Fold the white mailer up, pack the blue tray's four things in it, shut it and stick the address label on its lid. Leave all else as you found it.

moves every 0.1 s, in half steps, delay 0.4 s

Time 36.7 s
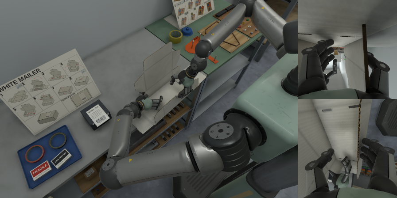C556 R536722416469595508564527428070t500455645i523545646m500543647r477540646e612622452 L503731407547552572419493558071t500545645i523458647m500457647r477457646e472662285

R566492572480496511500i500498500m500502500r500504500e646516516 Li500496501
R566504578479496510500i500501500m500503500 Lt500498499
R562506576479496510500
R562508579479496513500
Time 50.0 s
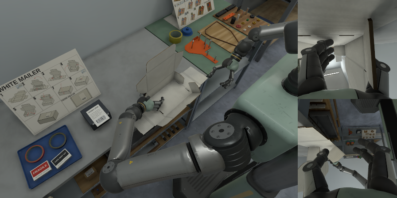C556 R602726430448570451569500428060t500440645i523535647m500518643r477558647e699635438 L505730405545550574420486558071t500545645i523457647m500457647r477457646e472661283

Rm500488493
Rm500489492
R503512500m500490492 L500536494
R508544503m500490491 L501540493
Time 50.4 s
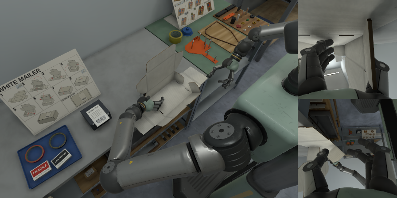C556 R602726430448570451569500428044t500440645i523535647m500502637r477558647e699635438 L504730405545550574420486558070t500545645i523457646m500457647r477457646e472661282

R513572504m500491491 L501544493i500504502
R516584507m500491490 Lt500498499
R510578510m500493491
R497558517m500495493
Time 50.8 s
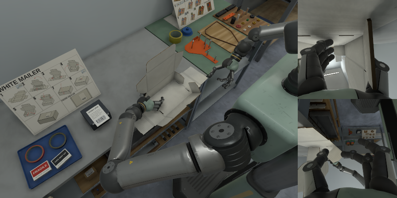C556 R603728430448570451569501428031t500440645i523535647m500489627r477558647e698635439 L504730405545550574420486558070t500545645i523457646m500457647r477457646e472661283

R484538527m500498494
R475516531m500499495 Li500503503
R473492527504502504500m500500495
R480460511511508514500m500500495
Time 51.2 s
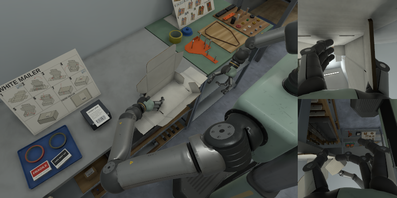C556 R605745432448569450569500428021t500440645i523535647m500479616r477558647e691640444 L505730405545550574420486558070t500544645i523457646m500457647r477457646e472661283

R484440493518512521500m500500495 Li500503503
R479438479523516525500t500497500m500500495 Lt500499501
R468444473524518527500t500494499m500500495 L501544493
R459452467525518525500t500492499m500500495
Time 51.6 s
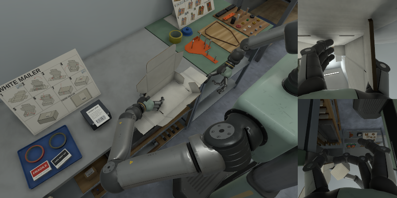C556 R600746438445569452568504427020t500440645i523535647m500477609r477558647e690640444 L505730405545550574420487558070t500544644i523457646m500457647r477457646e472661283

R451458465524520524500t500492499m500500495 Li500502502
R446470466523524523500m500501495
R441476466523526520500t500499500
R436482467521528513500t500504501 Lt500497500i500501502
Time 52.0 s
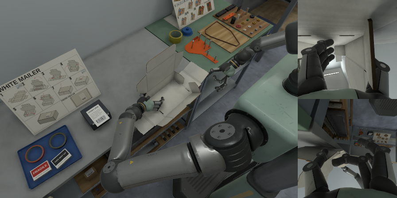C556 R595733433428564472556529422023t500437645i523534647m500478603r477558647e703637434 L505730405545550574420487558071t500545645i523458647m500457647r477457646e472661283

R435484472520524503500t500510501
R438484483520514489500t500514501
R436478493520506477500t500515500
R436476504518498467500
